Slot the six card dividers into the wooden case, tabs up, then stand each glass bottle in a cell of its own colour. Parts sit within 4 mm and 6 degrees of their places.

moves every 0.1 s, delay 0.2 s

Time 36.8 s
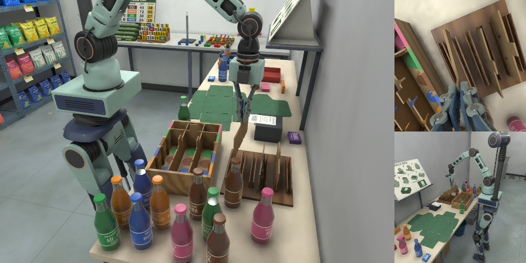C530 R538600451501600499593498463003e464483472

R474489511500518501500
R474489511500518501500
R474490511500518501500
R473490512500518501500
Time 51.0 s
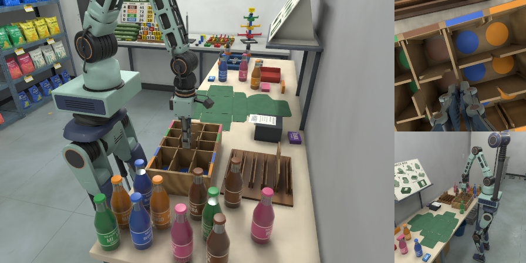C530 R492628454501600500481500402003e457479470

R500502500
hold
hold
R500497500
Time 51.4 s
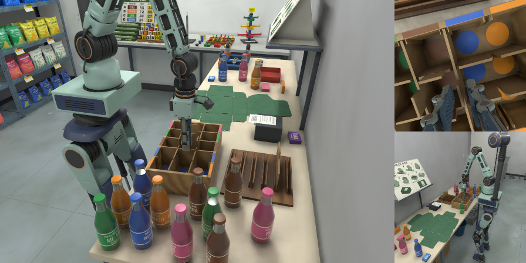C530 R492628454501600500481500402022e458479470

R501486500500499500500
R505476499500497500500
R518475498500492500500
R530480496500486500500
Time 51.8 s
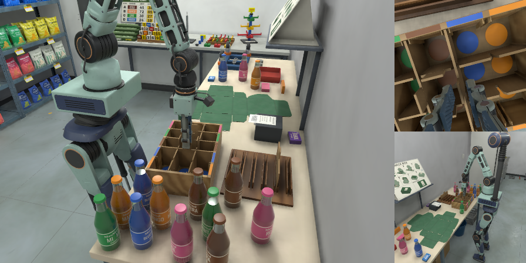C530 R493624454501600500482500402022e456478471

R535488495500483500500
R533495496500482500500
R532498496500482500500
R532499496500482500500
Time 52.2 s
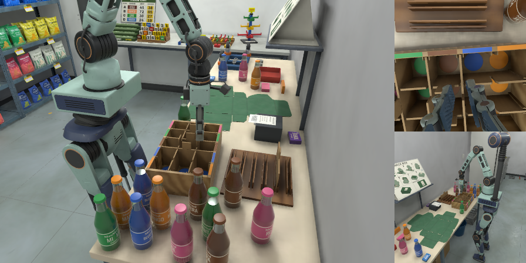C530 R505617452501600500503500400022e454476472

R532499495500482500500
R533499495500482499500
R533499496500482499500
R532499496500482499500
